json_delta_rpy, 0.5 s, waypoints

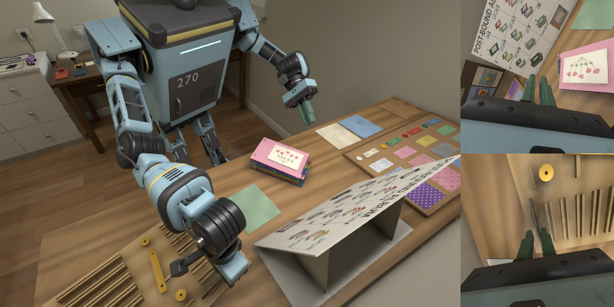R 648 -359 55, 0 -5 -100, -100 0 0, 16. L 531 126 183, 76 -36 -54, -62 -13 -78, 10. Base. Camera 803 -449 600, -55 47 -69, 67 74 -3

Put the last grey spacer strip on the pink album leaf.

{"right": {"position": {"x": -0.1, "y": 0.1, "z": -19.6}, "grip": 0.00}, "left": {"position": {"x": 0.1, "y": 0.0, "z": 0.0}}, "base": {"forward": 0.1, "left": 0.0, "turn_left": 0.0}}
